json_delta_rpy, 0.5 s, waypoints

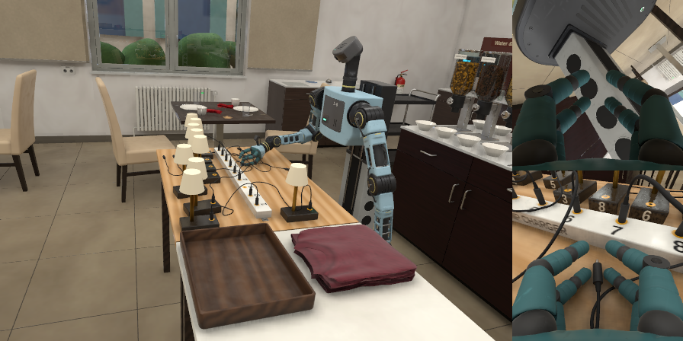R 481 -193 828, 85 42 -33, 44 -90 0, 17, tips 18 -17 131, 19 17 131, -19 15 130, -19 -16 130. L -26 224 473, -10 -77 -63, 66 -53 53, 17, tips 19 17 131, 19 -17 131, -19 -16 131, -19 17 131. Base. Camera 966 1540 1465, -29 -89 -36, -96 28 7

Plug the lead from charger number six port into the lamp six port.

{"right": {"position": {"x": -7.7, "y": -3.8, "z": -1.3}, "grip": 0.16, "thumb": {"thumb_x": 0.0, "thumb_y": -0.1, "thumb_z": 0.0}, "index": {"index_x": 0.0, "index_y": 0.2, "index_z": 0.0}, "middle": {"middle_x": 0.0, "middle_y": 1.6, "middle_z": 0.8}, "ring": {"ring_x": 0.0, "ring_y": -0.4, "ring_z": 0.3}}, "left": {"position": {"x": -0.1, "y": -0.2, "z": 0.1}, "rotation": {"roll": 0.0, "pitch": 0.1, "yaw": 0.0}, "grip": 0.16, "thumb": {"thumb_x": 0.0, "thumb_y": -0.4, "thumb_z": -0.5}, "index": {"index_x": 0.0, "index_y": -0.6, "index_z": -0.5}, "middle": {"middle_x": 0.0, "middle_y": -0.3, "middle_z": 0.1}, "ring": {"ring_x": 0.0, "ring_y": -0.2, "ring_z": 0.0}}, "base": {"forward": 0.2, "left": 0.1, "turn_left": 0.0}}
